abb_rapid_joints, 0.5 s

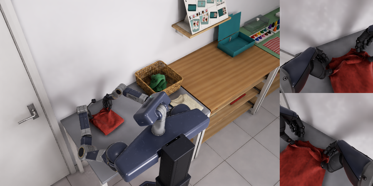R joints 11 62 -54 47 53 -60 22, 672 -45 846, -18 30 -94, 98 15 -14, 30, tips 15 24 124, 21 69 125, 4 70 125, -12 70 122, -28 72 109. L joints 16 59 -50 52 42 -64 34, 677 102 846, -13 -34 -93, -98 -9 17, 30, tips 15 -24 125, 21 -69 125, 4 -69 125, -12 -70 122, -27 -72 109. Torso joints 551. Base. Camera -525 524 2389, 55 -41 -73, -60 -80 0
T_ROB_R: MoveAbsJ [11.4,62.3,-54.4,46.8,53.5,-60.3,22.0], vmax, fine, tool0;
T_ROB_R: g_MoveTo 30.4;
T_ROB_R: Set_thumb [15.1,24.2,124.3];
T_ROB_R: Set_index [20.9,69.4,125.5];
T_ROB_R: Set_middle [4.0,69.8,125.2];
T_ROB_R: Set_ring [-12.4,69.8,121.5];
T_ROB_R: Set_little [-28.0,72.1,109.4];
T_ROB_L: MoveAbsJ [16.3,58.6,-49.7,52.4,42.5,-64.4,33.7], vmax, fine, tool0;
T_ROB_L: g_MoveTo 29.9;
T_ROB_L: Set_thumb [15.3,-24.4,124.7];
T_ROB_L: Set_index [20.9,-69.4,125.0];
T_ROB_L: Set_middle [4.2,-69.1,125.2];
T_ROB_L: Set_ring [-12.5,-69.6,121.5];
T_ROB_L: Set_little [-27.5,-71.6,109.1];
Set_torso [551.4];
Set_base [0.0,0.0,0.0];

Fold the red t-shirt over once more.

T_ROB_R: MoveAbsJ [14.0,59.8,-55.4,52.3,50.2,-56.2,22.0], vmax, fine, tool0;
T_ROB_R: g_MoveTo 30.2;
T_ROB_R: Set_thumb [15.0,24.3,124.3];
T_ROB_R: Set_index [21.0,69.8,124.9];
T_ROB_R: Set_middle [4.0,69.7,125.2];
T_ROB_R: Set_ring [-12.9,69.6,121.8];
T_ROB_R: Set_little [-28.0,72.3,109.4];
T_ROB_L: MoveAbsJ [19.2,56.2,-52.8,58.4,38.7,-59.8,34.9], vmax, fine, tool0;
T_ROB_L: g_MoveTo 29.8;
T_ROB_L: Set_thumb [15.3,-24.2,124.7];
T_ROB_L: Set_index [20.9,-69.5,125.0];
T_ROB_L: Set_middle [4.3,-69.2,125.1];
T_ROB_L: Set_ring [-13.1,-69.7,121.3];
T_ROB_L: Set_little [-27.9,-71.7,109.6];
Set_base [-0.1,-0.1,0.0];
